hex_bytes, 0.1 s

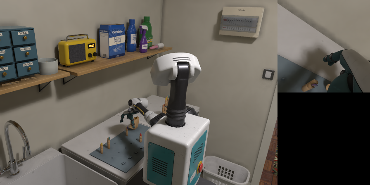R -59 801 1472, -5 100 1, -76 -4 64, 96, tips 15 -12 123, 24 106 124, 6 106 125, -10 40 66, -21 39 60. Base. Camera 1761, 1 35 94, 100 -3 0

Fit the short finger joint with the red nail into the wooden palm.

8077FC7D780080080000080081A80D8008008007FF7EB807800800800800800800800800800
